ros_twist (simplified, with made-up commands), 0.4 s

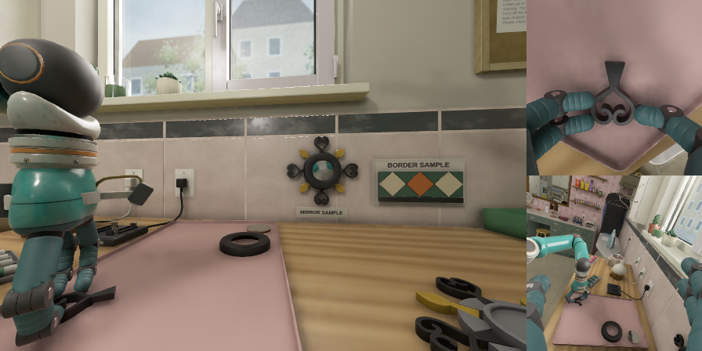R 427 -204 1333, 5 100 -7, 95 -2 32, 126, tips 0 -75 146, 12 74 147, -12 74 147. L 354 240 863, 2 1 -100, -77 -63 -2, 35, tips 0 27 130, 12 -25 130, -12 -26 130. Base. Head 6 0. Camera 188 10 1002, 99 11 0, 11 -99 0

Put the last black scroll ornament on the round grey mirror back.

right_twist: {linear: {x: 0.000, y: 0.000, z: 0.000}, angular: {x: 0.00, y: 0.00, z: 0.00}}
right_gripper: {position: 0.126}
right_thumb: {thumb_x: 0.000, thumb_y: 0.000, thumb_z: 0.000}
right_index: {index_x: 0.000, index_y: 0.000, index_z: 0.000}
right_middle: {middle_x: 0.000, middle_y: 0.000, middle_z: 0.000}
left_twist: {linear: {x: 0.000, y: 0.000, z: 0.003}, angular: {x: 0.00, y: 0.00, z: 0.00}}
left_gripper: {position: 0.019}
left_thumb: {thumb_x: 0.000, thumb_y: -0.004, thumb_z: -0.004}
left_index: {index_x: 0.000, index_y: 0.006, index_z: -0.002}
left_middle: {middle_x: 0.000, middle_y: 0.003, middle_z: -0.002}
cmd_vel: {linear: {x: 0.000, y: 0.000}, angular: {z: 0.000}}
head: {pan: 0.00, tilt: 0.00}
